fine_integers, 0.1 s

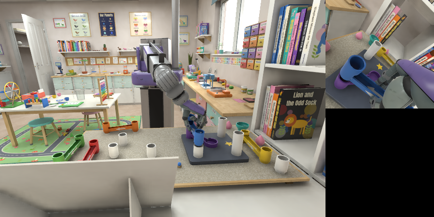R 601 324 126, 0 0 -100, -28 96 1, 20, tips 16 29 122, 23 64 123, 7 64 123, -8 29 64, -17 31 56. Base. Camera 1247 318 415, -94 -18 -30, -18 98 -2
60116,32392,12557,4384,-31090,-81,2003,1599,2878,12199,2312,6394,12305,655,6368,12295,-813,2866,6372,-1740,3101,5636,0,0,0

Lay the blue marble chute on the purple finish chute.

59976,32415,12648,4303,-31499,-731,487,1699,4378,11699,2212,5594,12105,555,5668,11995,-858,2898,6254,-1678,3104,5704,-9,15,-1
